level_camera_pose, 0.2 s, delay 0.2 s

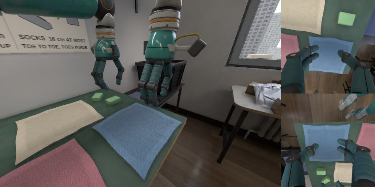R 47 112 238, 0 100 0, -61 0 -79, 49, tips 0 -34 146, 12 32 146, -12 32 146. L -112 116 359, -1 100 1, 58 0 82, 50, tips 0 34 146, 12 -33 147, -12 -33 147. Base. Head 0 24. Camera 270, 0 41 91, 100 0 0
R512528309500600500439500421049t500500500i500500500m500500500 L472529340499600501558500582050t500500500i500500500m500500500 B500500500 E500500

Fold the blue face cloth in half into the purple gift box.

R512528310500600500439500421050t500499500 B497502474
